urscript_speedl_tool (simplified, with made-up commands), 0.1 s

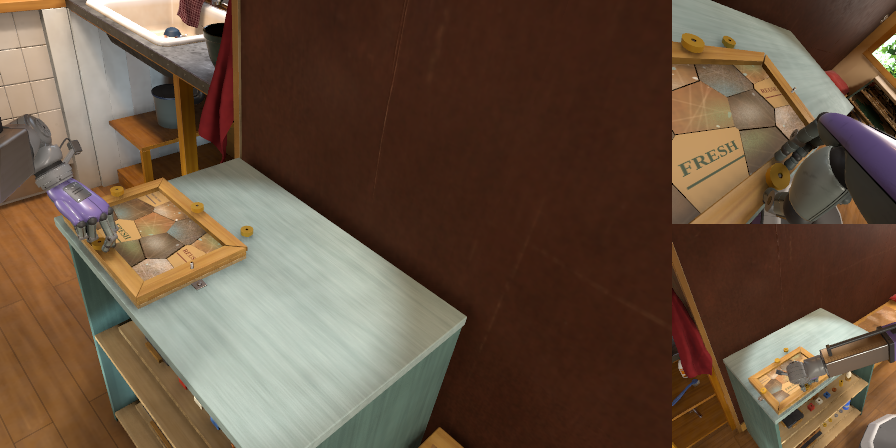R -408 669 807, 0 100 0, 92 0 -39, 31, tips 15 24 122, 23 71 123, 6 70 123, -7 28 67, -17 30 59. Base. Camera 719, 6 58 81, 100 -10 0

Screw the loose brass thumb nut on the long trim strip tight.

speedl(in_tool([0.004, 0.000, 0.000, 0.01, -0.03, -2.26]), a=5)
rq_move(162)
set_thumb([0.000, 0.000, 0.000])
set_index([0.000, 0.000, 0.000])
set_middle([0.000, 0.000, 0.000])
set_ring([-0.001, 0.011, 0.015])
set_little([-0.006, 0.004, 0.020])
set_base([0.000, 0.000, 0.00])
